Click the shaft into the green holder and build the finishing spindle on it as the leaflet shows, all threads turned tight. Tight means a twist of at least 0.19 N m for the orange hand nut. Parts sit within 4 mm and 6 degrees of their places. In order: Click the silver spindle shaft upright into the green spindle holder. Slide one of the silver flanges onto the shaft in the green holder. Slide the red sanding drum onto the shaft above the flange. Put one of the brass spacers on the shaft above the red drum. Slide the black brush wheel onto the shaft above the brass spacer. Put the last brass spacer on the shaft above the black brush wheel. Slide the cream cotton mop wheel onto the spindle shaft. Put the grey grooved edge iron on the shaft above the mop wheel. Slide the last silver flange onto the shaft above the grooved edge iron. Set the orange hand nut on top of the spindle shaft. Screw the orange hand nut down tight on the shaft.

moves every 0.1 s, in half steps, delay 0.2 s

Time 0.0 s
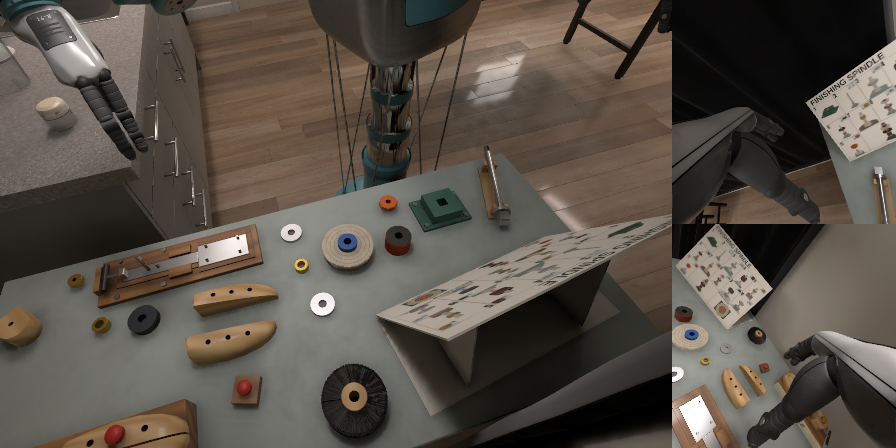C553 R421572351500600500560500420096t515488623i521606624m504606625e419555430 L598562392500600500440500580096t515512623i521394624m504394625e636526462

hold
R503500498
R511500494 B498499498
R519500488500498500500 B496497495
R526500485500496500500 B494496492
R534500479500496500500 B493496490
R543500474500494500500 B491495489
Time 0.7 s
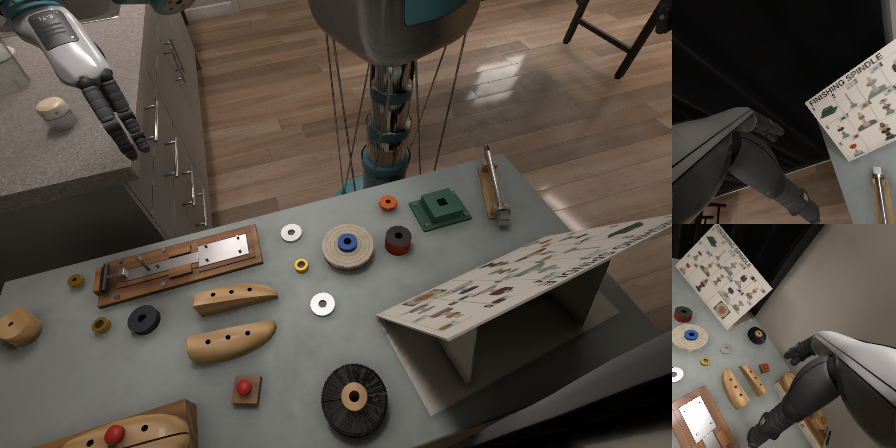C553 R421572351500600500559500420096t515488623i521606624m504606625e418555430 L597562391500600500441500581096t515512623i521394624m504394625e635526461

R551500471500494500500 B490494487
R556500467499494498500 B489493485
R559500465499494498500 B488492484
R563500464500492500500 B487492484
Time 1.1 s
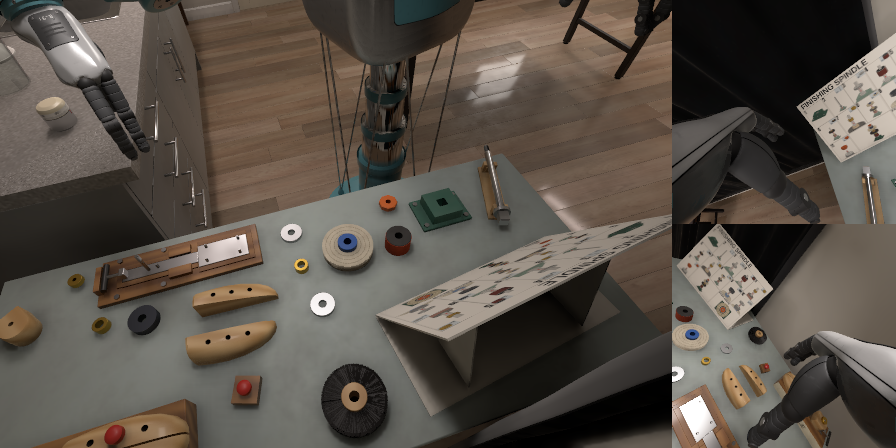C553 R422572351499600500560501420096t515488623i521606624m504606625e412554431 L589562391500600500444500583096t515512623i521394624m504394625e630526459

R565500463500492500500 B487492483
R565500463499494498500 B487492483
R565498463499494498500e501476469 B487492483
R563500464500492500500e500470467 B488492483
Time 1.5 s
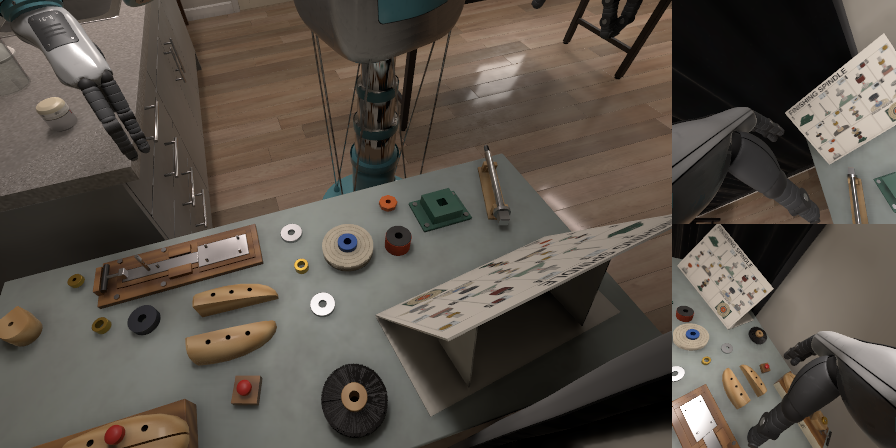C553 R421572351499600501560501420096t515488623i521606624m504606625e404552433 L578562390500600500448500586096t515512623i521394624m504394625e622526457

R558500468500492500500 B489493484
R554500469499494498500 B489494486
R549498472499496498500 B490494488
R540498477499496498500 B492495489
